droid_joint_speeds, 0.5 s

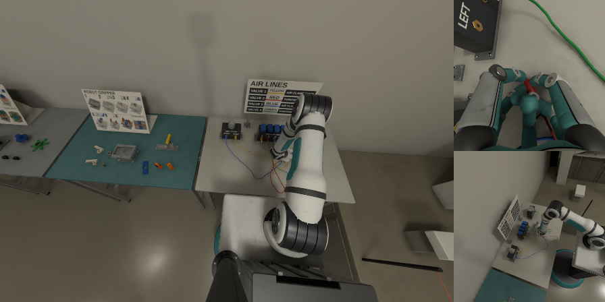R joints 8 66 108 -125 42 -7, 569 -212 12, 38 -61 -70, -37 59 -72, 27, tips 0 -24 145, 12 -2 145, -10 -14 110, 13 -19 86, -12 -2 145. Torso joints 889. Base. Camera 11 192 940, 51 4 -86, 9 -100 0

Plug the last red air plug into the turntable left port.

[0.04, 0.01, -0.02, -0.03, -0.01, -0.01, 0.82, 0.000, 0.000, 0.000, 0.000, 0.000, 0.000, 0.000, 0.000, 0.000, 0.000, 0.000, 0.000, 0.000, 0.000, 0.000, 0.000, 0.000, 0.000, 0.000]
